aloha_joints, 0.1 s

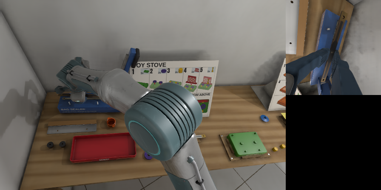R joints -6 35 84 -19 40 144, 737 16 118, 38 -17 -91, 72 -55 41, 12. Torso joints 56. Base. Camera 219 172 752, 43 -46 -78, -65 -76 9
[-0.097, 0.606, 1.472, -0.331, 0.704, 2.516, 0.14, 0.056, 0.000, 0.000, 0.000]

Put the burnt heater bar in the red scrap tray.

[-0.113, 0.428, 1.765, -0.425, 0.431, 2.662, 0.10, 0.056, 0.000, 0.000, 0.000]
